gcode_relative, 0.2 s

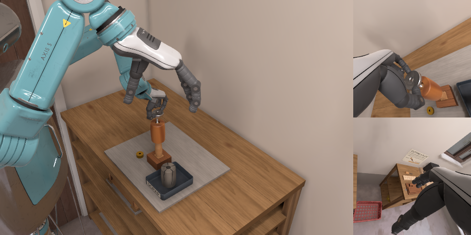R 532 -196 674, 0 0 -100, 100 0 0, 96, tips 15 -12 123, 21 106 124, 4 106 125. L 421 331 264, 0 0 -100, -42 -91 0, 23, tips 17 -21 106, 17 -73 108, 6 -45 63. Base. Camera 626 -704 1005, -10 81 -58, 99 12 -1

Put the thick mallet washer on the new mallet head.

T2 G91 G1 X-3.9 Y6.5 Z-9.1 A0.0 B0.0 C0.0 S7.4
